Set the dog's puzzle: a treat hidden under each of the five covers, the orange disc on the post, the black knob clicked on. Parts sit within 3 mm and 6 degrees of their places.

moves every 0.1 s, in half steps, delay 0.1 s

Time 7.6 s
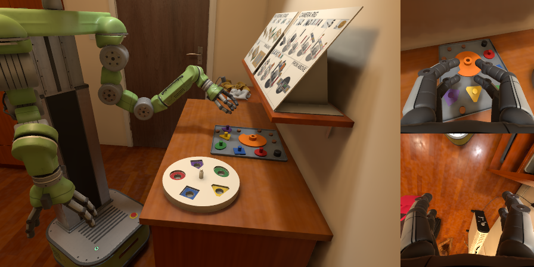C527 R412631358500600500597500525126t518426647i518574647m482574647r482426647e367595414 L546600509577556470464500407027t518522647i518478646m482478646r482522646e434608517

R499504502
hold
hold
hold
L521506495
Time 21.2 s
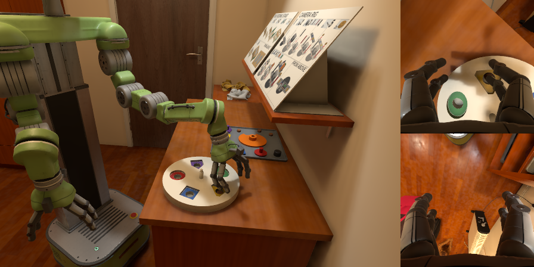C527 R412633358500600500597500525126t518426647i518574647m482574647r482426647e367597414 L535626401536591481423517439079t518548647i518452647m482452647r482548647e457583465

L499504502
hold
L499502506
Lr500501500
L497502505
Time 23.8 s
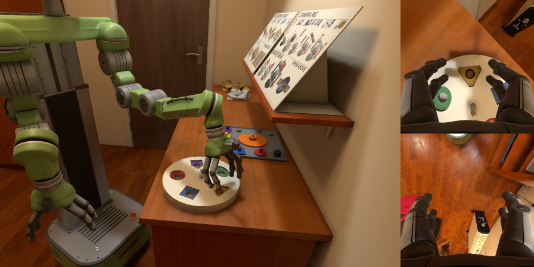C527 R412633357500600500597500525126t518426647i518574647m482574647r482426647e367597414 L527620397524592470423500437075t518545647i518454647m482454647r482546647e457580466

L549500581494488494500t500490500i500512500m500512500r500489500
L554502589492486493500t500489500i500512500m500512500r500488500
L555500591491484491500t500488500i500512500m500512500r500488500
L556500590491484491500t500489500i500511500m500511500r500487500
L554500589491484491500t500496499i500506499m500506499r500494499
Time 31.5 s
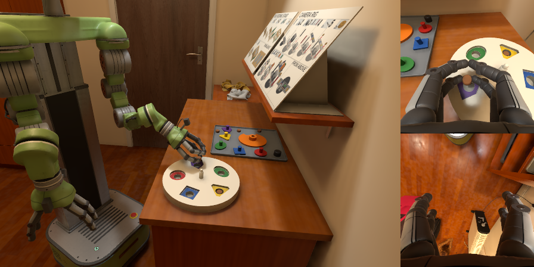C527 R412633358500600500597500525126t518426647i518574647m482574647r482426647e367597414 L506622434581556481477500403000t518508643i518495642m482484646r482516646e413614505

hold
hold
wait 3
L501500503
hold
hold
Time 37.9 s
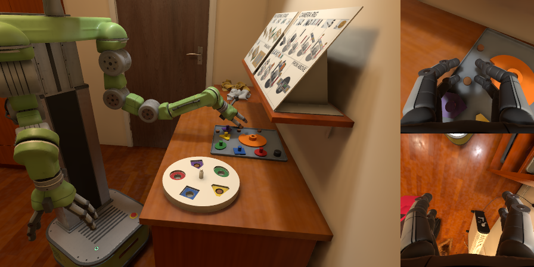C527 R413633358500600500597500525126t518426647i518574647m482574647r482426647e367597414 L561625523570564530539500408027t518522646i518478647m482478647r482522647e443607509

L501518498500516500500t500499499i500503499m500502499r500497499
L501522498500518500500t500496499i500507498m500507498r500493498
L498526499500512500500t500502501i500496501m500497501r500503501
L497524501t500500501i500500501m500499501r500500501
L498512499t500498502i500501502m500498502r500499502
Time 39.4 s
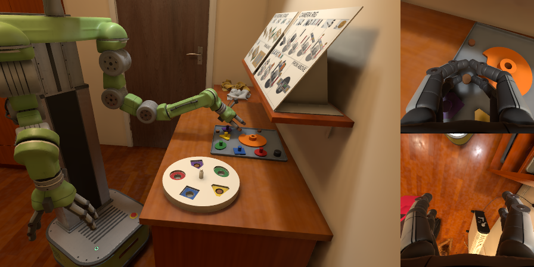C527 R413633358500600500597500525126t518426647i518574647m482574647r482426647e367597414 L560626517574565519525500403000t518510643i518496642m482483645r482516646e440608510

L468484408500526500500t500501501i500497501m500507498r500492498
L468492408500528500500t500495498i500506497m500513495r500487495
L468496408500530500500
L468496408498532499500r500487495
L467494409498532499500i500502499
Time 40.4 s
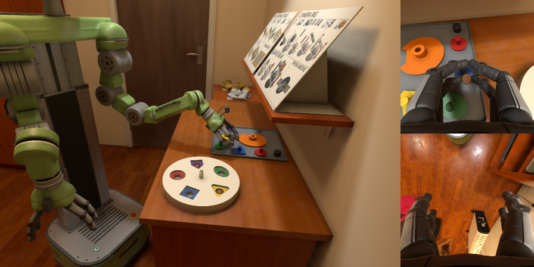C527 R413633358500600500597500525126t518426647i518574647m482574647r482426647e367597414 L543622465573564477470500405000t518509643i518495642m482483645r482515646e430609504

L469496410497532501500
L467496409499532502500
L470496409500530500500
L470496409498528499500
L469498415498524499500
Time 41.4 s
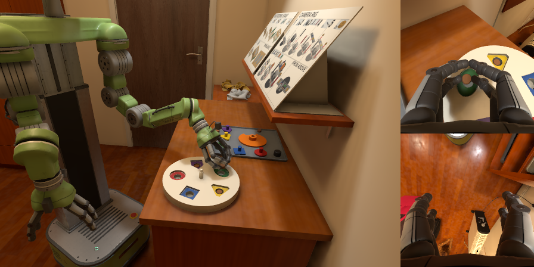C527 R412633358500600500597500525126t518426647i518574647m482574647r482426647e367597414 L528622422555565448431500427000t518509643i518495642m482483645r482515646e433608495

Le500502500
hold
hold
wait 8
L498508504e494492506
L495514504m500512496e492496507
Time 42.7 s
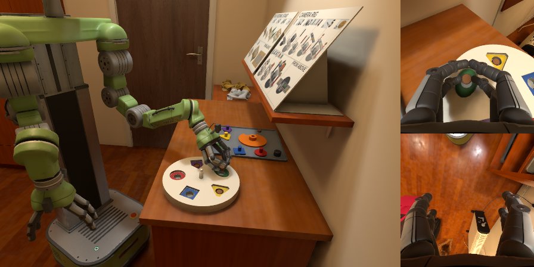C527 R412633358500600500597500525126t518426647i518574647m482574647r482426647e367597414 L528623421555565447431500428000t518509643i518495642m482483645r482515646e433608495

L496510503t500502500i500497501m500508497r500492497
L499504502t500508502i500489504m500501500r500500499
Lt500512503i500484505m500496501r500506501
Li500486504m500495502r500506501
Lm500495501r500506501
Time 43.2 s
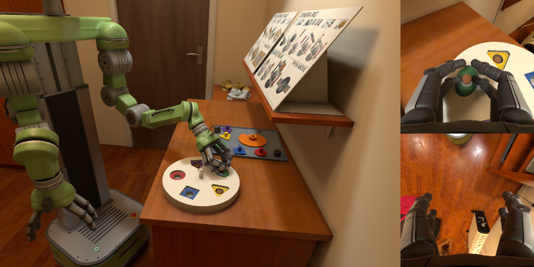C527 R413633358500600500597500525126t518426647i518574647m482574647r482426647e367597414 L528625421555565447431500428013t518516645i518487645m482482646r482518646e432608496

Lr500503500
Li500498500m500499500r500501500
hold
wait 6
L500484513
L503470531502498501500
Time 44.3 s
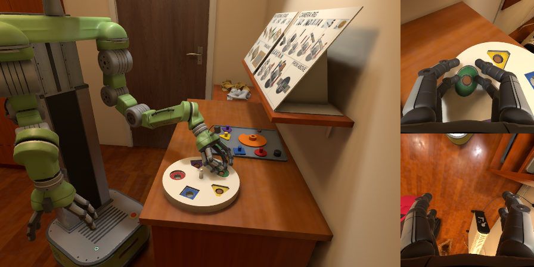C527 R412633358500600500597500525126t518426647i518574647m482574647r482426647e367597414 L528625421555565447431500428027t518521646i518478647m482478647r482522646e432608496

L509472562503496504500
L514482587505494507500
L518490601509490509500
L519496606510490510500
L519498606510490510500
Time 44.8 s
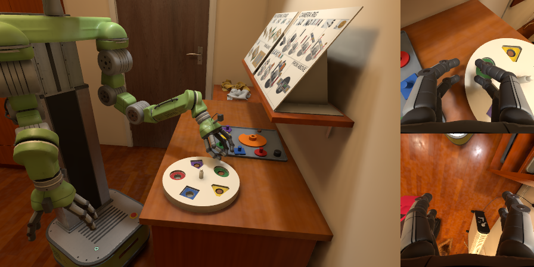C527 R412633358500600500597500525126t518426647i518574647m482574647r482426647e367597414 L531620440554569452434500424027t518522646i518478647m482478647r482522646e432605500

L519500604509488512500
L519500604509486512500
L520498605509488512500
L519498606511488513500
Re500498500 L519500604508488514500e528486520
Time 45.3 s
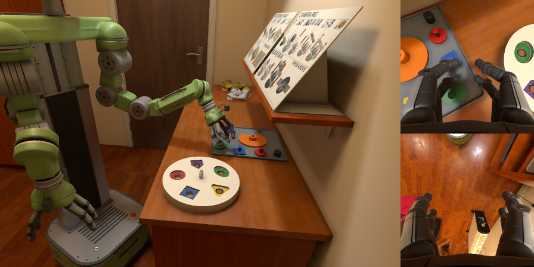C527 R412633358500600500597500525126t518426647i518574647m482574647r482426647e367597414 L537620469551578464443500418027t518522646i518478647m482478647r482522646e435601506

L519500604508490511500e528486520
L516502600508490511500e527484522
L513504585507492508500e523488520
L510504565504494505500
L506506540
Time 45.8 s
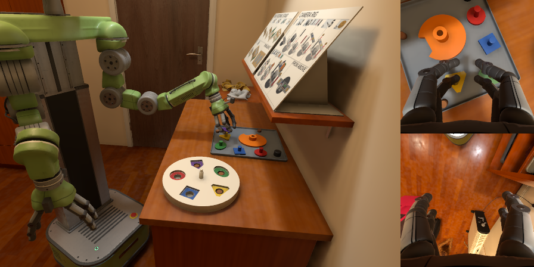C527 R413633358500600500597500525126t518426647i518574647m482574647r482426647e367596414 L542621496545586474450500413027t518522646i518478647m482478647r482522646e442597512

L501510519502498501500
L499506506
hold
hold
hold
hold
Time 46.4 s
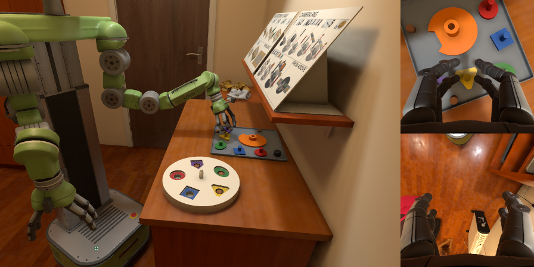C527 R413633358500600500597500525126t518426647i518574647m482574647r482426647e367596414 L543623502544586476452500412027t518522646i518478647m482478647r482522646e443597514

L498500499
hold
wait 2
L498512499
L498528499
L500530500
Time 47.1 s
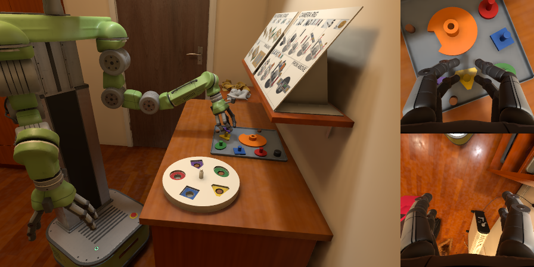C527 R413633358500600500597500525126t518426647i518574647m482574647r482426647e367596414 L543624501544586476452500412027t518522646i518478647m482478647r482522646e443598514

L500524500500500500500t500497500i500503500m500503500r500497500
L497516501t500495500i500505500m500505500r500495500
Li500505500m500505500
Lt500495500i500505500m500505500r500495500
Lt500499500i500502500m500502500r500498500
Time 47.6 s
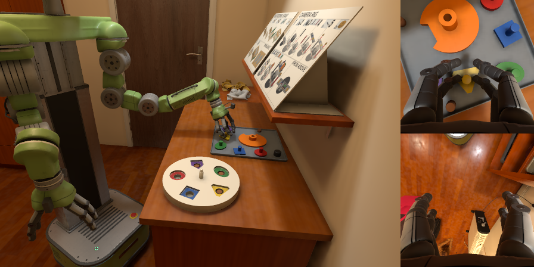C527 R413633358500600500597500525126t518426647i518574647m482574647r482426647e367596414 L543630501544587476452500412019t518517646i518482647m482481647r482519647e442600514

Lt500489496i500517494m500517494r500484494
Lt500499500i500502500m500502500r500498500
Lt500492497i500512495m500513495r500487495
L498496499t500504502i500494503m500500501r500500501
L497478496i500495502
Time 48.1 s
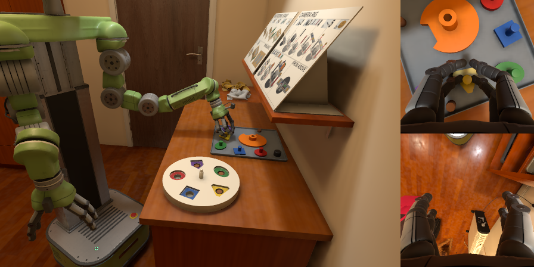C527 R413633358500600500597500525126t518426647i518574647m482574647r482426647e367596414 L543630501544587476452500412003t518511645i518491645m482486646r482514646e442600514

L496458486
L492450459500504500500
L486456429500508500500m500501499r500498500
L484468412500510500500
L482482404500512500500
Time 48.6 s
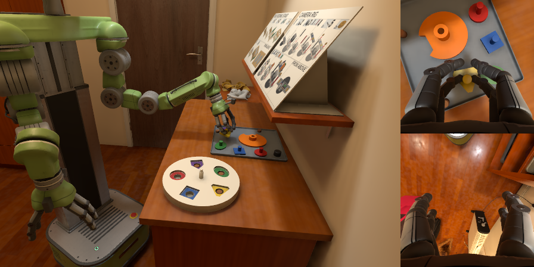C527 R413633358500600500597500525126t518426647i518574647m482574647r482426647e367596414 L541621493543586475449500414011t518514646i518487646m482485647r482515647e443596511

L482490399500514500500m500502499r500498499
L481496401500514500500r500498499
L482496399497514501500r500497499e507500467
L481498401497516501500e510500469
Re501498498 L481498401500516500500e512498466
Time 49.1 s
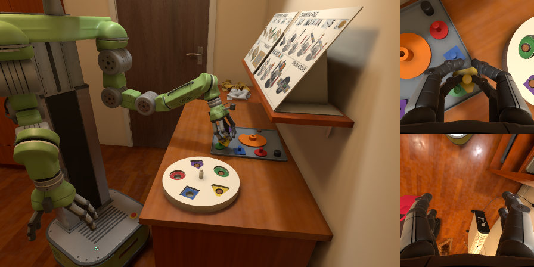C527 R413633358500600500597500525126t518426647i518574647m482574647r482426647e367596414 L537619465540587470439500420011t518514646i518486646m482485647r482515647e443595502

L481498401500516500500m500503499
L482498399498516499500
L483498402498516499500r500497499
L483498402498516499500
L481498401498516499500
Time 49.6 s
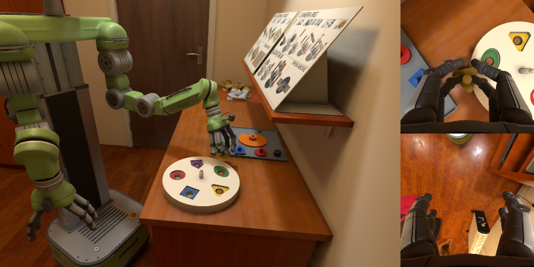C527 R413633358500600500597500525126t518426647i518574647m482574647r482426647e367596414 L532619437535587464428500431011t518514646i518486646m482485647r482514647e446593492

L481498401500516500500
L481498401500514500500m500504499
L483500402498512499500r500497498
L483502406498510499500
L484502425498508499500
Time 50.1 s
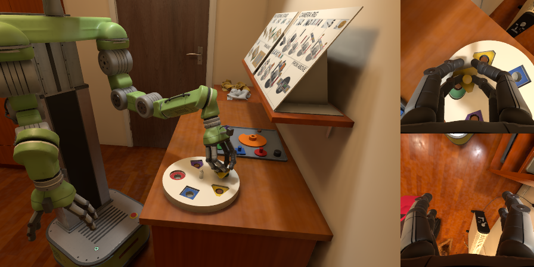C527 R413633358500600500597500525126t518426647i518574647m482574647r482426647e367596414 L527619409529587460419500441011t518514646i518486646m482485647r482514647e450587479

L489504446498506499500
L495510468
L497512485
L499508497m500504499r500496499
hold
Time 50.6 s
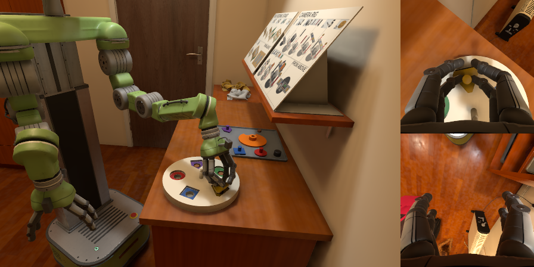C527 R412633357500600500597500525126t518426647i518574647m482574647r482426647e367596414 L524622395528587459417500445011t518514646i518486646m482486647r482515646e452585471

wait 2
Lr500496499
hold
L500498504
hold
Lr500496499
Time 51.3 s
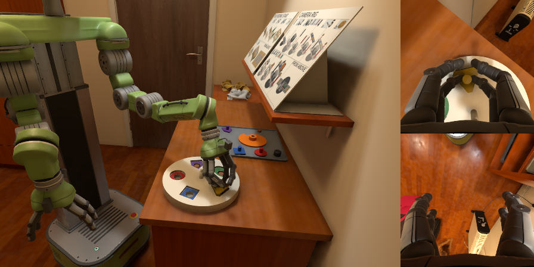C527 R412633357500600500597500525126t518426647i518574647m482574647r482426647e367596414 L525622395528587458417500445011t518514646i518486646m482486647r482514646e452585472

hold
Lr500495499
hold
Lm500505499
hold
hold
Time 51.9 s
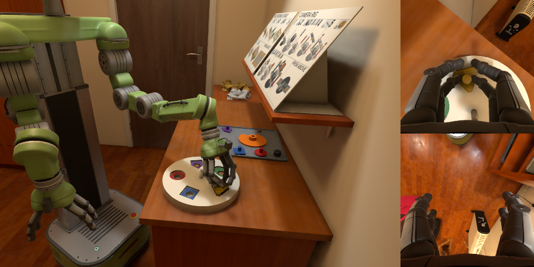C527 R412633357500600500597500525126t518426647i518574647m482574647r482426647e367596414 L525622395528587458417500445011t518514646i518486646m482485647r482514647e452585472

L497500501500504500500m500505498
L498504499500508500500
L500506500
L500506500
L499506502
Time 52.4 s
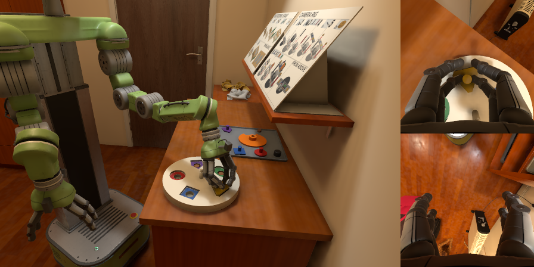C527 R412633358500600500597500525126t518426647i518574647m482574647r482426647e367596414 L525623394526587458415500448011t518514646i518486646m482486647r482514647e452585472

L499508502m500505498
L499510502
L499512502
Lr500495498
L498502504
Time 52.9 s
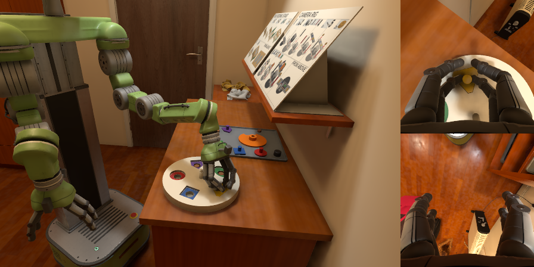C527 R412633358500600500597500525126t518426647i518574647m482574647r482426647e367596414 L525626394526587458415500448011t518514646i518486646m482486647r482514647e452587472

hold
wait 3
L499500502t500504500i500496500m500500498r500499498
L499498502t500510500i500490500m500493498r500506498
Lt500510500i500490500m500491499r500509499
L498494504t500501500i500498500m500496500r500504500
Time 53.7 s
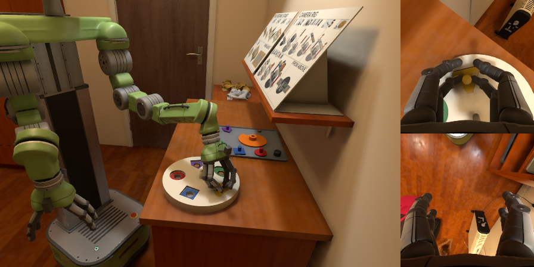C527 R412633357500600500597500525126t518426647i518574647m482574647r482426647e367596414 L525626394526587458415500448023t518520647i518481646m482483645r482516645e452587472

L500482513t500500501i500499500m500497501r500504501
L503472531t500499500m500499501
L509474562500498500500m500499501r500501501
Re501498498 L513482589499496502500e496520545
L517490603499494502500
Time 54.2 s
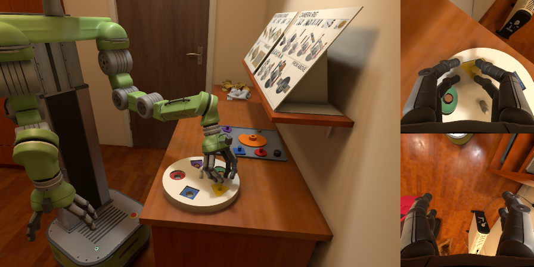C527 R412633357500600500597500525126t518426647i518574647m482574647r482426647e367596414 L526621404527587458415500447027t518522647i518478647m482478646r482522646e451587476

L517496607500494500500
L517498607500494500500
L517498607502494501500
L517498607502494501500
L517500607500494500500
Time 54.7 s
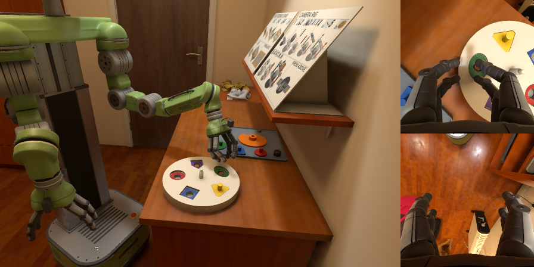C527 R412633358500600500597500525126t518426647i518574647m482574647r482426647e367596414 L531620433529586459419500442027t518522647i518478647m482478646r482522646e448592490

L517500607500492500500
L517500607502492501500
L517500607502492501500
Re501498498 L517498607500492500500e503508536
L516498604500494500500
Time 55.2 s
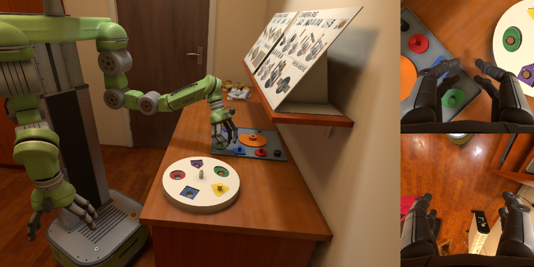C527 R413633358500600500597500525126t518426647i518574647m482574647r482426647e367596414 L536621463532586461423500436027t518522647i518478647m482478646r482522646e446594502

L516500604502494501500
L515500606502492501500
L516498604501492498500
L518498605501494498500
L516500604502494501500
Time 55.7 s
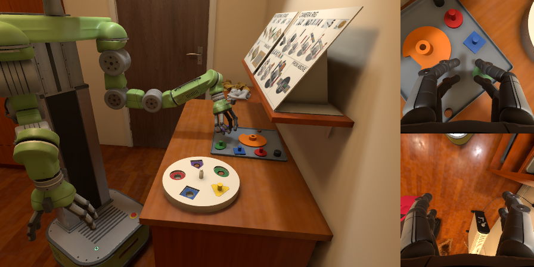C527 R413633358500600500597500525126t518426647i518574647m482574647r482426647e367596414 L541621492534586463427500432027t518522647i518478647m482478646r482522646e447594512

L516502604502494501500
L515502602500494500500
L513500585501496498500
L508504566503496499500
L504506539
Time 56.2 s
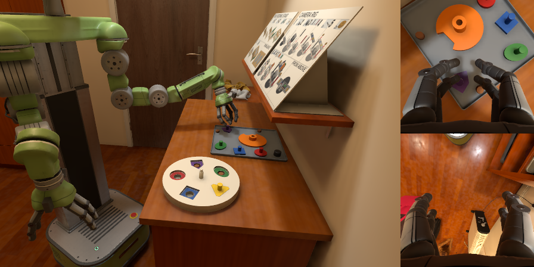C527 R413633358500600500597500525126t518426647i518574647m482574647r482426647e367596414 L546621518536586465430500429027t518522647i518478647m482478646r482522646e452591522

L501510519
L499506506
hold
hold
hold
hold
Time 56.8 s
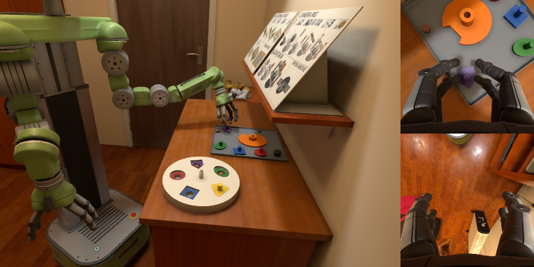C527 R413633358500600500597500525126t518426647i518574647m482574647r482426647e367596414 L546623522536587465431500428027t518522647i518478647m482478646r482522646e453591524

hold
L498498499
L496498498
hold
L498498499
hold
L498500499
L498512499
L499526497
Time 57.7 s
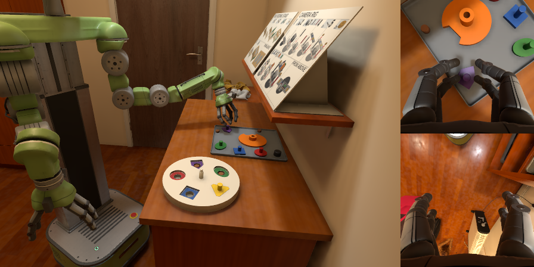C527 R413633358500600500597500525126t518426647i518574647m482574647r482426647e367596414 L546624522536587466431500428027t518522647i518478647m482478646r482522646e452592524

L499530497
L498524499t500497500i500503500m500502500r500498500
L497514501t500495500i500505500m500504500r500495500
L497506501t500495500m500504500
Lt500495500i500505500m500504500r500495500
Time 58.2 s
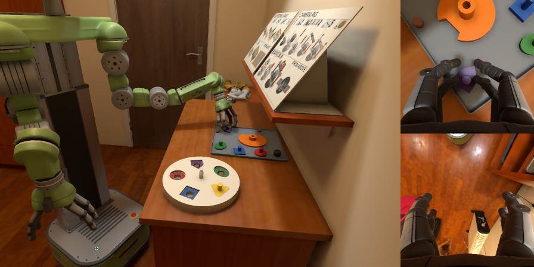C527 R413633358500600500597500525126t518426647i518574647m482574647r482426647e367596414 L546630521536587466431500428021t518518647i518481647m482480646r482519646e452595524

Li500504500m500504500r500496500
Lt500496498i500506498m500506498r500494498
Lt500485493i500522490m500521491r500479490
Lt500476488i500533481m500533482r500467481
L498494499i500529483m500533481r500467481
